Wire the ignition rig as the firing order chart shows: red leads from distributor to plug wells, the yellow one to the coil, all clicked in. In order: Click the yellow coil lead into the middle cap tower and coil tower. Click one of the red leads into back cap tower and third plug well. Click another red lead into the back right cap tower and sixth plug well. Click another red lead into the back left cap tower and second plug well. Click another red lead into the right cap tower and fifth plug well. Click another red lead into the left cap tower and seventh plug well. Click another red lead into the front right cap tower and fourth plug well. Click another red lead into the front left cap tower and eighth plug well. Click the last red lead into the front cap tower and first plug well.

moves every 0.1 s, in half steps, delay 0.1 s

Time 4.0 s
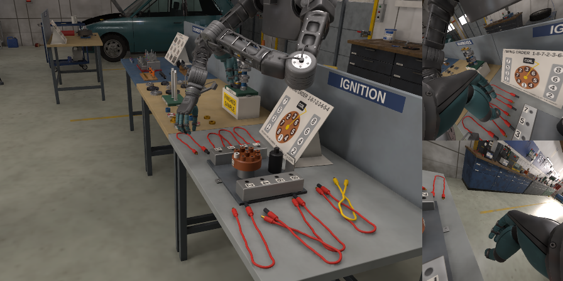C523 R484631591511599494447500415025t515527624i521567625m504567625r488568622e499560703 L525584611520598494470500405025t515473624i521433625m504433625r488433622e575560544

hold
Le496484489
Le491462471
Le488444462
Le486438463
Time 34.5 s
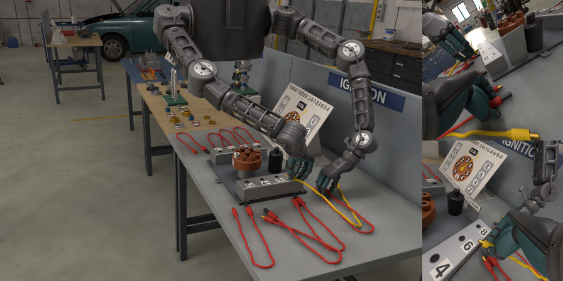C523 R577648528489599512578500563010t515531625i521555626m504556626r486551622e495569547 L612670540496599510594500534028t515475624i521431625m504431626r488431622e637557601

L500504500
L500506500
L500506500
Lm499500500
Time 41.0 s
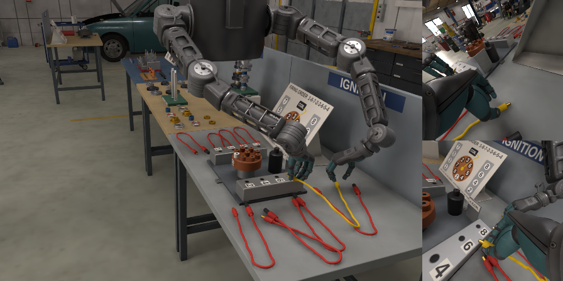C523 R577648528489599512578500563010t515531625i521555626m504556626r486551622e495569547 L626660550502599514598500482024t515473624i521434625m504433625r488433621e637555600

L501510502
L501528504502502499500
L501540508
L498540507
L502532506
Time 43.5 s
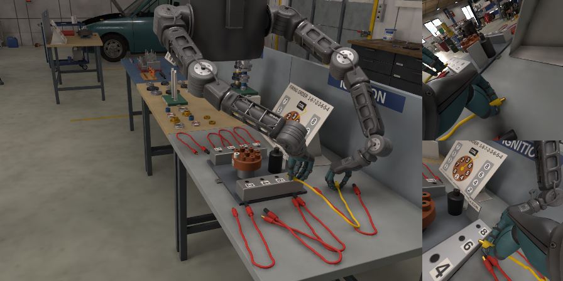C523 R577648528489599512578500563010t515531625i521555626m504556626r486551622e495569547 L625670551502599514598501481014t515469625i521440626m504440624r488443622e631564598

Lt501488497i499509498m500499500
Lt501480494i499513496m500501499r500502500
L503508503t502475491i499516494m500505498
hold
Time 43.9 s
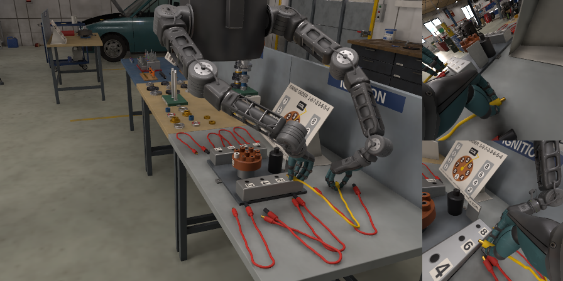C523 R577648528489599512578500563010t515531625i521555626m504556626r486551622e495569547 L626670551502599514598501481011t515466624i521441626m504440624r488445622e631564598

hold
Lm500504499
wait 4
L501504504
L501496504
L501492504
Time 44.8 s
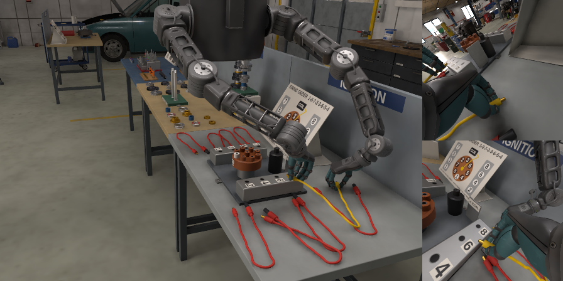C523 R577648528489599512578500563010t515531625i521555626m504556626r486551622e495569547 L626670551502599514598500481010t515466624i522441626m504440624r487445622e631563599

hold
hold
Lt502483495i499512496m500503499
hold
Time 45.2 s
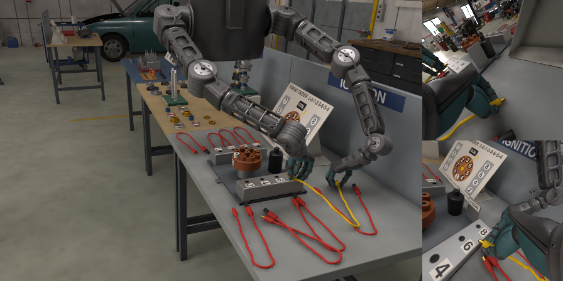C523 R577648528489599512578500563010t515531625i521555626m504556626r486551622e495569547 L626669551503599515598500481010t515466624i522441626m504440625r487445622e632562599

R499498498 L501496502r500502500
R501488489 L506478506t502482494i498513496m500504499r500503500
R499476479 L513454513500502500500
R499464477499498498500 L514430518492510502500e559430531
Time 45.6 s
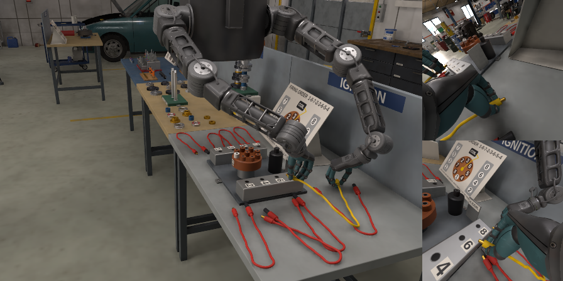C523 R577646526489599512578500563010t515531625i521555626m504556626r486551622e496567547 L627665553503599515598500481011t515466625i521441627m504440625r487446623e636558601

R494456481498496494500 L509418527487518506500
R485454494493492484500 L497418530484522509500t502479493i499515494m500505498
R479458507489486472500t502521493i499487495r501497499 L488426529485526511500t502477492i499517494m500506498
R475464519487484466500t502523493 L481436525485526513500t502475490i499518493
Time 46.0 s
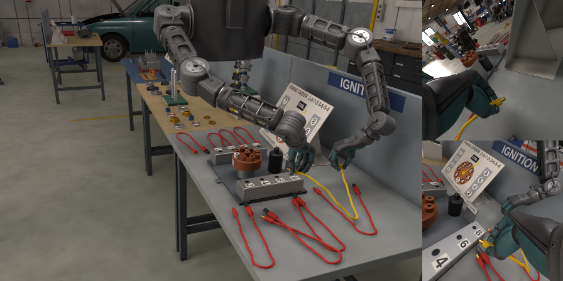C523 R575636525502600506572494569010t515531625i521555626m504556626r487551622e484567541 L626647558498600502593502464010t515466625i520441627m504440625r487446623e648544611

R476468525489484466500t502525492i499485495m500493497 L480442521486528515500
R476472529486486465500t502527490i499484493 L480450521486528515500m501506497r500502499
R475476533486488465500i499483493m500492496r501496499e408518501 L475454521487528517500
R472478537486490463500t502527490i498483493e408518507 L473460521487528519500
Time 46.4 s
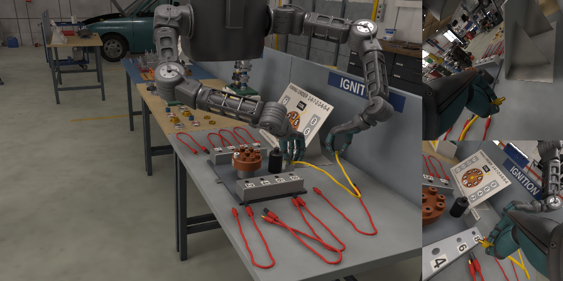C523 R571631530523597499564486575009t515531625i522555626m504556626r487551623e465570539 L622638561489599495585507448010t515465625i520441627m504440625r487447622e652538618

R471478541486492463500m501491496 L472462518487528519500
R472480543486494463500 L470464518488528521500
R473484545484496465500 L466468519488528523500
R471488545484498465500 L466470518489528525500
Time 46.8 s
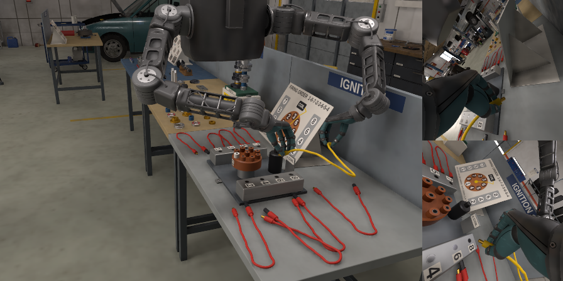C523 R566626538547588490556479580009t515531625i521555626m505555626r487550623e447575543 L615630565474596489572512432010t515465625i520441627m504440625r487447622e654537623

R471488547484500465500 L465472516490530527500
R471490547483502468500 L465476516490530528500
R473490547484504470500 L465480516490528528500
R473492547482506472500e438512541 L466482513490526528500
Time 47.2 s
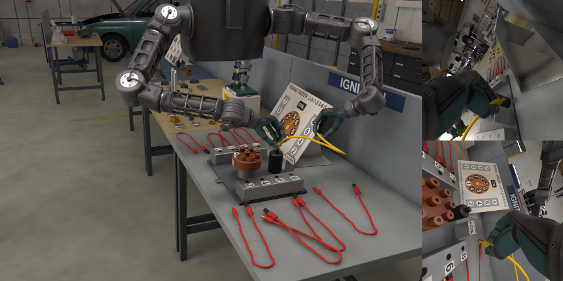C523 R561623547566573480552476582009t516531625i521555626m505555626r487550623e432579552 L608625568454588489554518418010t515465625i520441627m504440625r487447622e654538623

R473494545483508474500e440510543 L464486512490526528500
R474496544481510475500e445508543 L464488512491526530500e494508487
R474498544482512476500 L464490512489524531500
R476500544481512479500 L466494511489524531500
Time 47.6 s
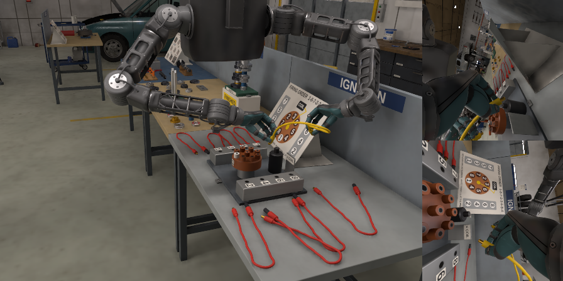C523 R556622555575557467553477581009t516531625i521555626m505555626r487550623e421581560 L600621571435576493534521408010t515465625i520441627m504440625r487447622e653540621

R476502542479512482500 L464496512491524530500
R478504541478514484500 L463498510492524532500
R477506539478514484500 L463500510490522533500
R476506537479514486500e472504537 L463504510490520533500
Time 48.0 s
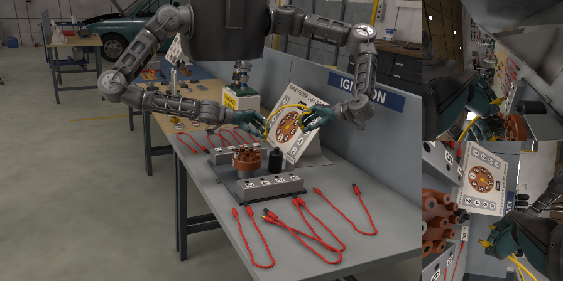C523 R552621563577541452559482579009t516531625i521555626m505555626r487550623e414582569 L592620573419559500514520403010t515465625i520441627m504440625r487447622e651545618

R476510535477516488500e474510549 L463506510490520533500
R477508533475516489500e477518564 L461510509490520533500
R477514533476516491500e479522572 L461514509488520533500
R478518528477516493500e484514556 L461518509488518533500
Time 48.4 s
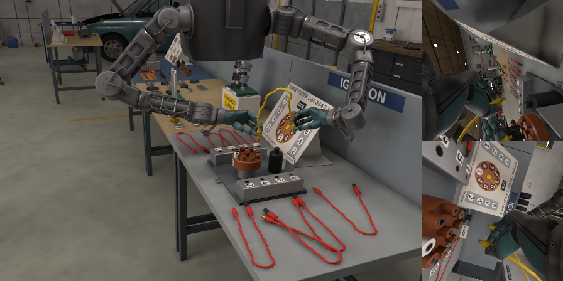C523 R547623569574527438566490574009t516531625i521555626m505555626r487550623e409585581 L583621576408539508497513401010t516465625i520441627m504440625r487447622e647551614

R477520520477516493500e490508539 L460522507488518533500
R477524514477516495500e492504528 L460526507490516533500
R477528507480514498500e495504518 L462530506490514528500
R479530501487508500500 L468530506494510521500
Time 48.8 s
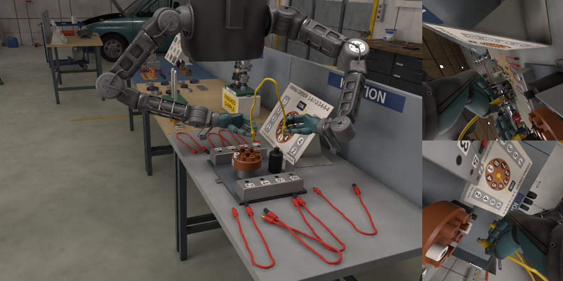C523 R542627572567514427574498568009t516531625i521555626m505555626r487550623e407587587 L575626577403519517484503401010t516465625i520441627m504440625r487447622e641559608

R483528493494504500500 L474528504496506512500
R489518491 L484518501
hold
hold
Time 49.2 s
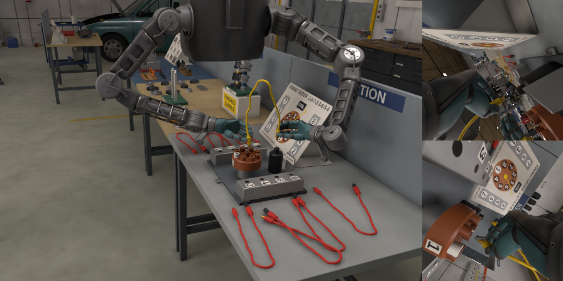C523 R539631571566512426575500566009t516531625i521555626m505555626r487550623e407586586 L571629578403514519481500402010t516465625i520441627m504440625r487446622e638563607

hold
L500500500
L500502500
R498504501497500505500 L502512499496500501500
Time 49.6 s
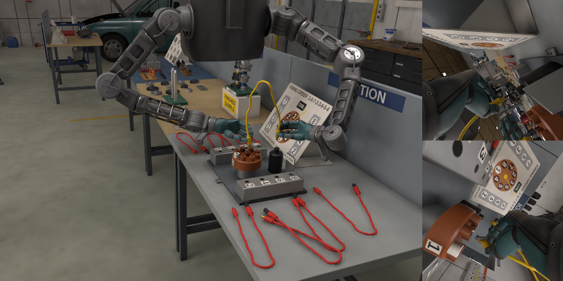C523 R539631571566512426575500566009t516531625i521555626m505555626r487550623e407586586 L572629578403514519481500402010t516465625i520441627m504440625r487446622e638563607

R496510501497500509500 L503522497494500502500
R495514504498500513500 L501526497494500502500
R495514504497500511500 L501526496494500502500
R496510501498500507500 L501520497
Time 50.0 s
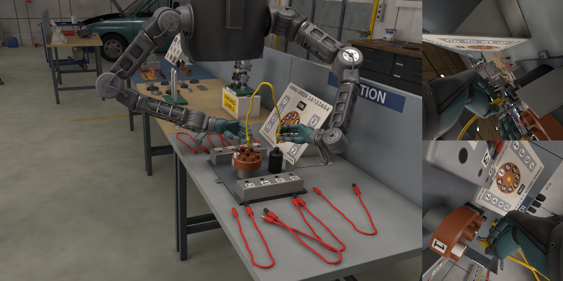C523 R538634571565516425575508566009t516531625i521555626m505555626r487550623e406587591 L572635577403514518481496402010t516465625i520441627m504440625r487446622e636565606

R497508499 L501512497
R499506498 L499506498
L500502500
hold
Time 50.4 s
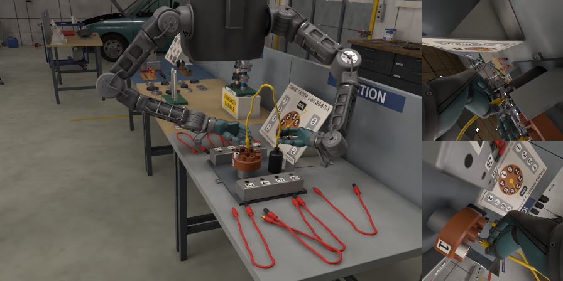C523 R538635571565516425575508566009t516531625i521555626m505555626r487550623e406587591 L572636577403514518481495402010t516465625i520441627m504440625r487446622e635566606

hold
hold
R500502500 L500504500
R501506502 L501508502
R500510500 L501510502
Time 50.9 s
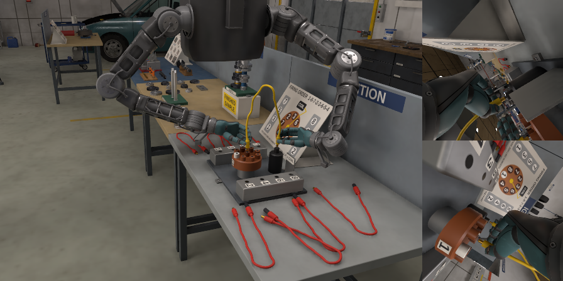C523 R538635571565516425575508566009t516531625i521555626m505555626r487550623e407587591 L572637578403514518481495402010t516465625i520441627m504440625r487446622e635566606

R500510500 L500510500
R500510500 L499510498
R500510500 L500510500
hold
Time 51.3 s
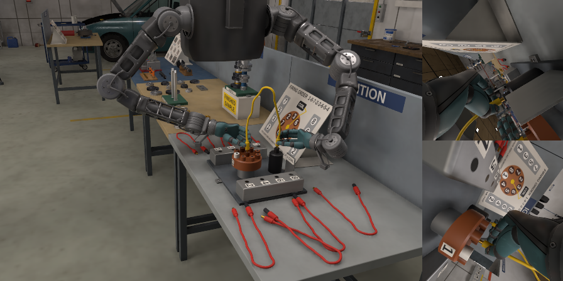C523 R538637571564516425575508566009t516531625i521555626m505555626r487550623e407588590 L572638577403513518481495402010t515465625i520441627m504440625r487446622e634567605

hold
hold
hold
R500504500501500502500 L500502500499500498500
R501504497506500504500t503531488i499481492m500491496 L498504501499500496500t503472489i500520492m500507497
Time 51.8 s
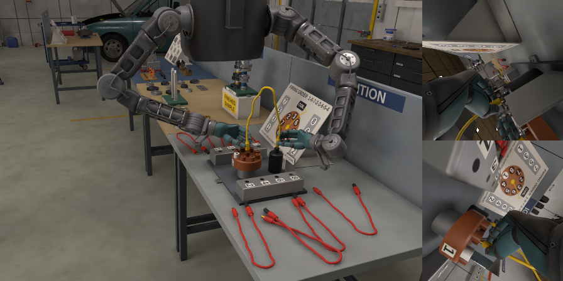C523 R538637571564516425575508566009t515531625i521555626m505555626r487550623e407588590 L572638577403513518481495402010t515465625i520441627m504440625r487446622e634568605

R505506496508500506500 L496508499501500496500t503472488i500521492
R503512497508498504500t503532487 L497514499
R500516500i503481492 L499518498t503472488
R496518499 L500520500499500498500
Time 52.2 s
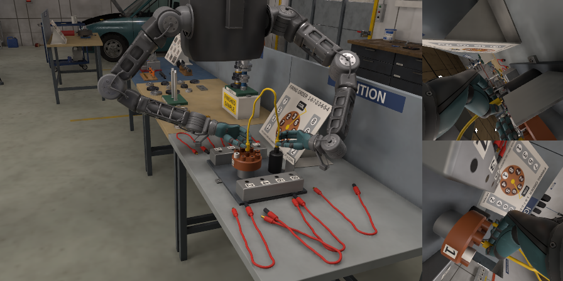C523 R539639570564520426574508567009t513531625i516554626m504554625r487550623e408588591 L572640577403515518481496402009t515465624i521440627m504440625r487446623e633568605

R494518502 L500522500
R494518502501500502500 L500518500r501506498
R494520502 L500518500
L500518500
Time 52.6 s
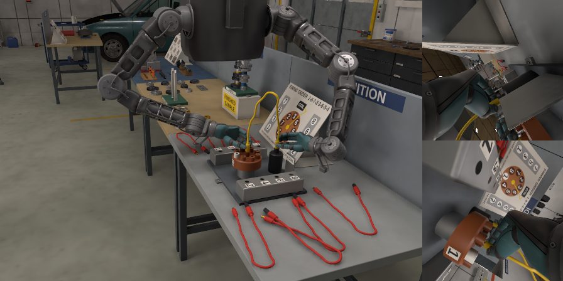C523 R538640571564520426574508567009t512531625i516554626m504554625r487550623e408588590 L572641577403514519480496402009t513464624i520440627m503440625r486445623e632569604

R496514499 L500518500
L498518501
hold
hold
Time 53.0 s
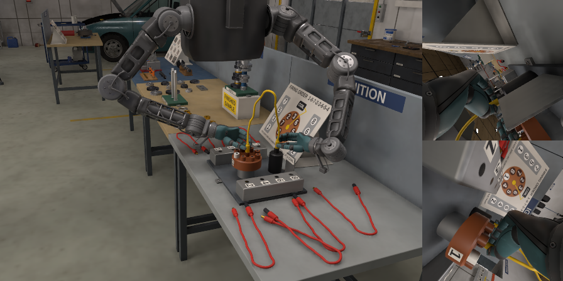C523 R538641571564519426574508567009t511531625i516554626m504555625r487550623e408588589 L572642577403514519480496402009t512464624i520440627m503440625r486445623e632570604

hold
R497508499 L498510501
R499502498 L498504501e504494499
R502496499 L498498501e508488498
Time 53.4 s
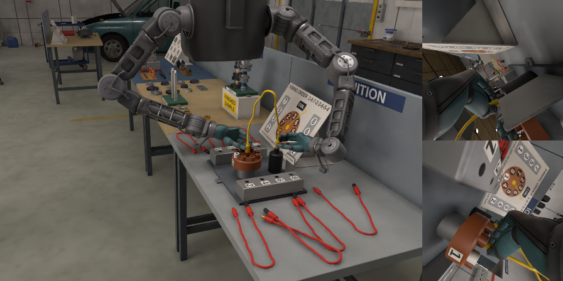C523 R538640571564520426574508567009t512531625i516554626m504555625r487550623e408588590 L572641577403515519480496402009t512464624i520440627m503440625r486445623e632569604

R503492497e500502506 L498494501
Re501500502 L498494501
hold
hold
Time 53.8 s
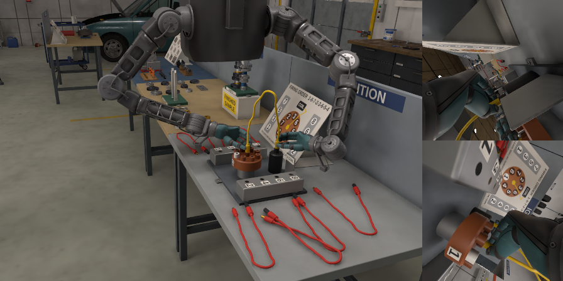C523 R538640571564521426574508567009t513531625i516554626m504554625r487550623e408589592 L572641577403516518481496402009t514465624i521441627m504440625r487446623e633568604

hold
hold
Rt504531488 Lr501505498
R502496499t503522492i503488495m500497497r500504500 Lt502481493i499513494m500503498r501500498
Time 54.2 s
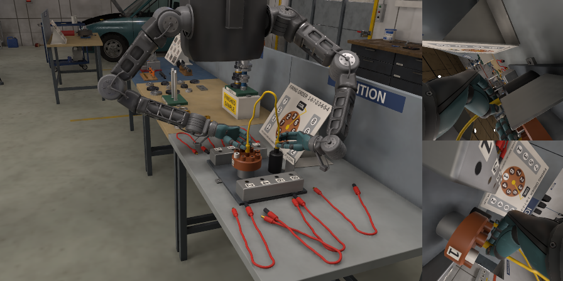C523 R539640571564521426574508567009t514531625i517554626m504554625r487550623e408589591 L572641577403516518481496402009t515465624i521441627m504441625r487446623e633567604

Rt502505498i504503499m500508500r500513500 Lt501497498i500499499m500497500r501492499
Rt501495499i502513500m500511500r500515499 Lt500507500i500490500m500493501r501491499
R501500502t500493499i502514499m500510499r501512499 Lt500509500i500493499m500493501r501491499
Rt499493500i501512499m500509500r500509499 Lt499509500i500494498m500495500r500492500
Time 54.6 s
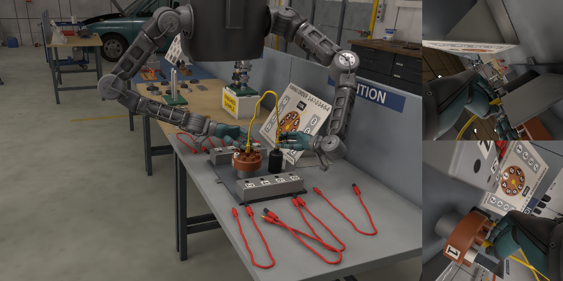C523 R539639570564520426574508567018t516530624i520562626m504563625r487562622e408589591 L572640577403516518481496402017t516468624i521435627m504436625r488439622e633567604

Ri501505499m500505500 Lt500504500i500499499m500498500
Rt500499500i501500500m500502501
Rt500501500r500501500 L502500499i500501500
R499500503 L504500499
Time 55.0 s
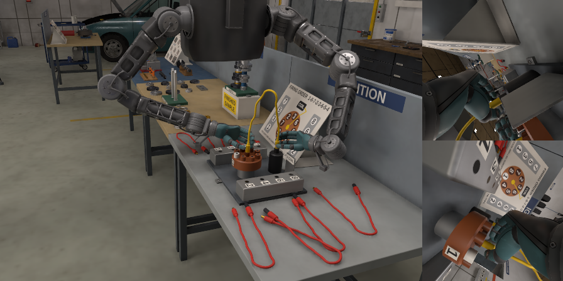C523 R539639571564521426574508567029t515525624i521569625m504569625r487569621e408589591 L572640577403516518481496402026t515474624i521433625m504433626r488433622e633567604

R496498506i500499500 L508498498
R489494512 L516496497
R485492518 L524490496
R483490520 L534478501
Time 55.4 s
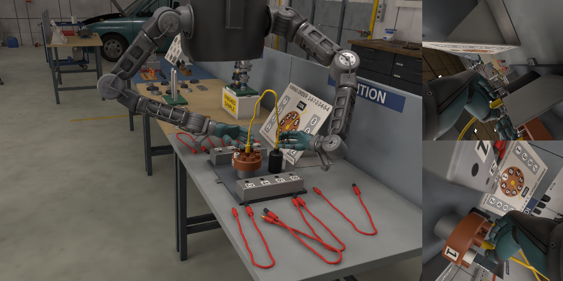C523 R537638572564521426574508567028t515525624i521568625m504568625r487569621e406587593 L574640577403516518481496402026t515474624i521433625m504433626r488433622e634567604

R483488520500502500500 L542462507
R486486521502504499500 L551442515
R487484523506508498500e487492523 L556424522502500499500
R485482526508512498500 L555410528504500494500
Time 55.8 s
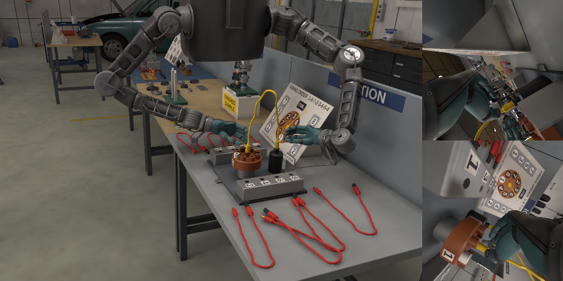C523 R534636576563521425575507566028t515525624i521568625m504568625r487569621e403585597 L583631579403516518481496402026t515474624i521433625m504433626r488433622e643559611

R485482530510514497500 L551402534509500489500
R483484539511518494500 L540400539517498480500
R485484543513522494500 L531402543520498472500e541430554
R483486545516526493500 L516410541521500468500e531438549
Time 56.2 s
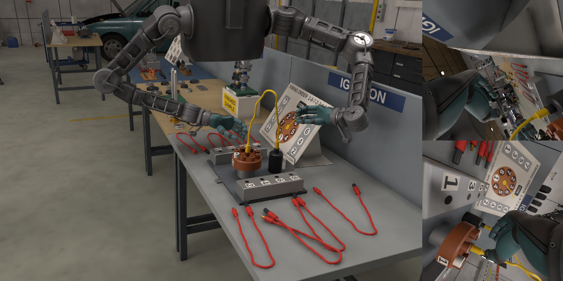C523 R530633583555525421582500557028t515525624i521568625m504568625r487569621e400584605 L592611586405525519482506402026t515474624i521433625m504433626r488433622e653545623

R485486543518526492500 L504422539521500468500e522450541
R486490542520526489500 L490434535520500466500
R488492542520526489500 L481444533520500464500
R488494542522526491500 L473450532517502463500
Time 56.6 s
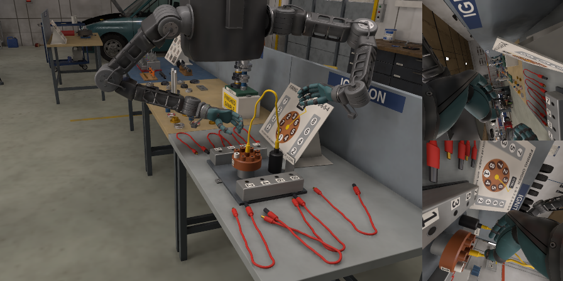C523 R527630591542533416591488541028t515525624i521568625m504568625r487569621e400584614 L593597594413544523486523404026t515474624i521433625m504433626r488433622e657536631

R488496542524526490500 L468458531515502463500
R488498540526526489500 L461462528511500463500
R490498539525528487500 L456468527509500463500
R491500537525528487500 L452474526507500462500
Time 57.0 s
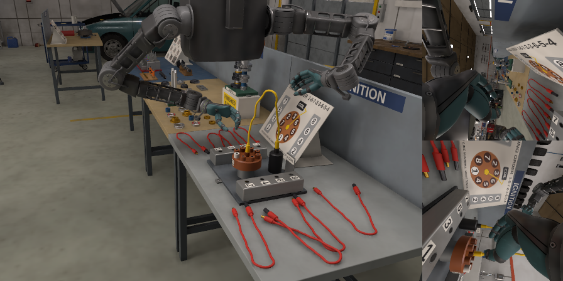C523 R524630599530545416595476521028t515525624i521568625m504568625r487569621e401584622 L586589600428563529494535407026t515474624i521433625m504433626r488433622e657532632

R492502534528526489500 L451480524507500462500
R492504532528526489500 L448484521503498465500
R491504530528526489500 L447486517502498468500
R491504530530526488500 L447490517500498466500e489476459
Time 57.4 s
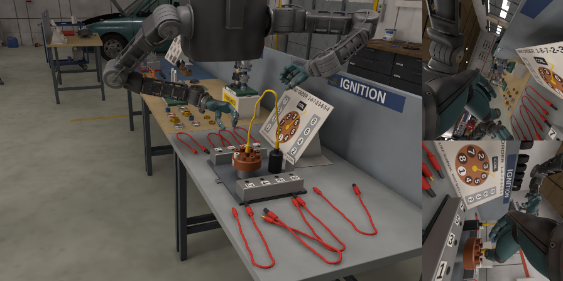C523 R522631606518559421594467497028t515525624i521568625m504568625r487569621e404584630 L577586605446578531504539408026t515474624i521433625m504433626r488433622e656528627

R492504526530526488500 L446494516498496467500e482474451
R493506523530526488500 L446496514496496470500
R493508523530524490500 L447498511494496470500
R492508521530524490500 L446500509493494471500
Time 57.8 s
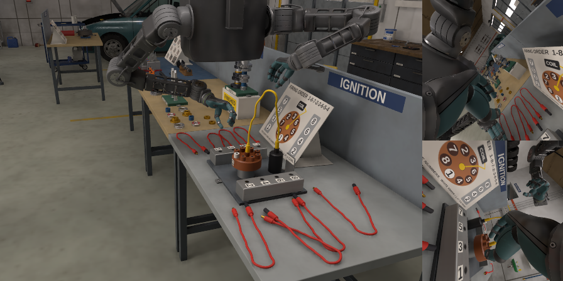C523 R520633612511573433589462473028t515525624i521568625m504568625r487569621e405583637 L566585608465589529514536408026t515474624i521433625m504433626r488433622e652523616

R492508520530524490500 L446502509493494473500
R492510520530524490500e506494517 L447504507492492475500
R493510517530524490500 L447506505491492473500
R492512515530524490500 L448510500489492474500
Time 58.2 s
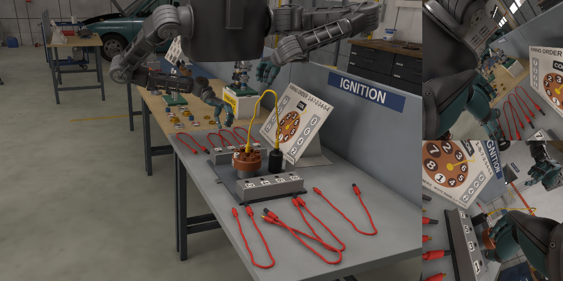C523 R518635617506586449580465451028t515525624i521568625m504568625r487569621e407581641 L556586609482596523525527407026t515474624i521433625m504433626r488433622e644519603

R492514513533524491500 L449512498490492476500
R492516513533522491500 L450512495489490478500
R492518509531522492500 L451512493489488478500
R492518507531524492500 L453514490487488481500
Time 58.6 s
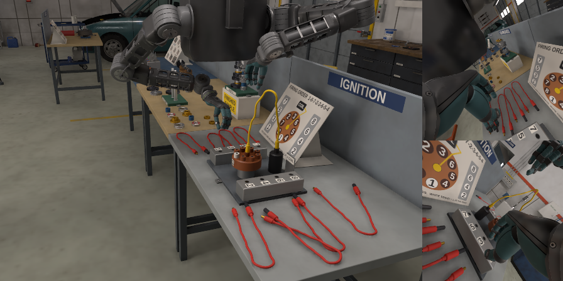C523 R516639620506595468568473432028t515525624i521568625m504568625r487569621e407580645 L546588608498599515534515407026t515474624i521433625m504433626r488433622e632514591

R491520505533524491500 L455516485487490481500
R490524501533522491500 L458520480490490482500
R489526499531522492500 L462522473491490484500
R490526495529520493500 L468522466493494492500
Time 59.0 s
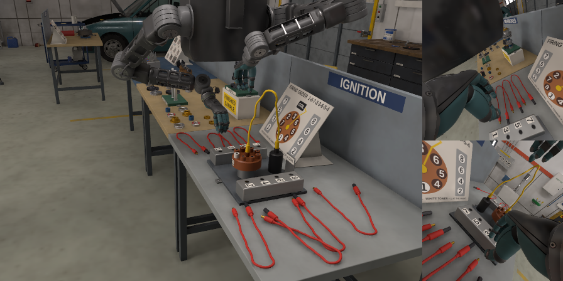C523 R514643622508599489554487417028t515525624i521568625m504568625r487569621e407579646 L537592605511599508542503409026t515474624i521433625m504433626r488433622e619510582

R493526492525518494500 L476520464
R494528487518512496500 L485520461
R494524487510508499500 L490516463
R496516493 L497510478
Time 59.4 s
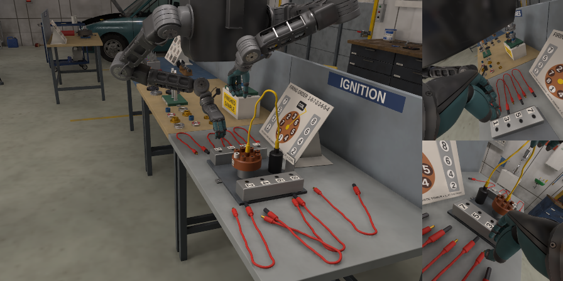C523 R513649620511599504544499410028t515525624i521568625m504568625r487569621e407580645 L533596596513599507543500410026t515474624i521433625m504433626r488433622e614512579

R499506498502500499500
R500500500
hold
hold
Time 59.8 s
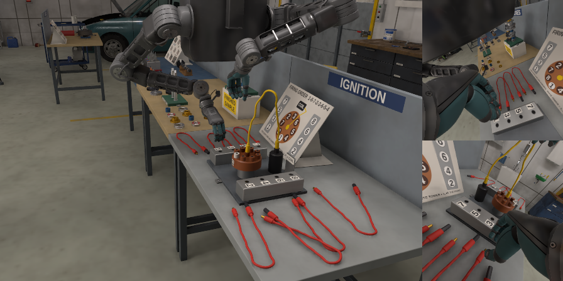C523 R513650620511599505544500410028t515525624i521568625m504568625r487569621e407580644 L533597595513599506543500410026t515474624i521433625m504433626r488433622e614513579

B500500498
B500500492
B500500484
B500500475
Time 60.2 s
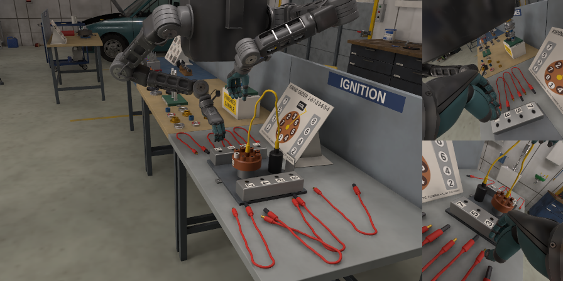C523 R512650620512599505542500409028t515525624i521568625m504568625r487569621e407580646 L532597595513599506542500409026t515474624i521433625m504433626r488433622e613513577

B500500466
B500500458
B500500451
B500500444
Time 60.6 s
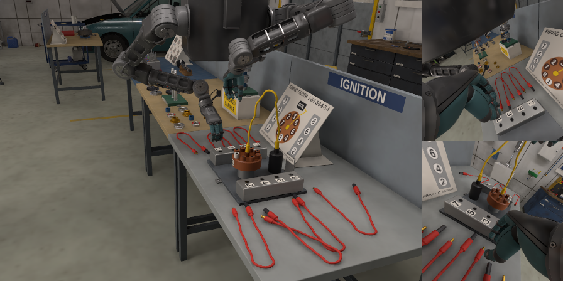C523 R510650620512599504532500405028t515525624i521568625m504568625r487569621e409580658 L527596594514599505531500405026t515474624i521433625m504433626r488433622e605513566

B500500437
B500500431
B500500426
B500500421
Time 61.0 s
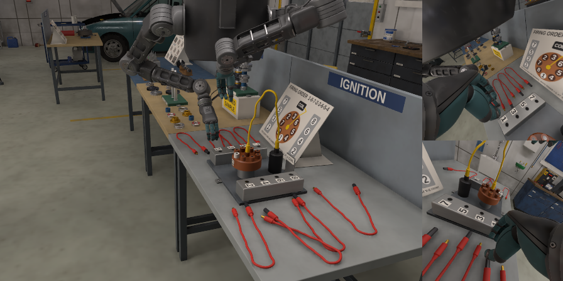C523 R506650622513599501511500401028t515525624i521568625m504568625r487569621e414580678 L517596592515599502510500401026t515474624i521433625m504433626r488433622e590513551

B500500417
B500500414
B500500412
B500500411
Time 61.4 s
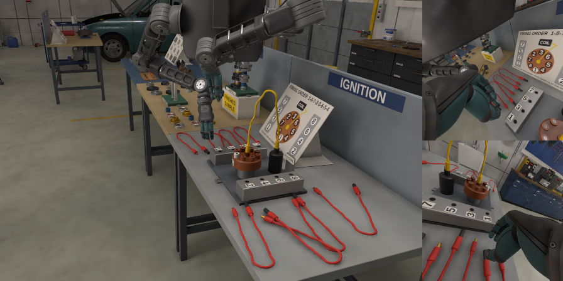C523 R503650625513599498486500401028t515525624i521568625m504568625r487569621e427580701 L506596593514599498486500401026t515474624i521433625m504433626r488433622e567513536

B500500411
B500500411
B500500412
B501500414
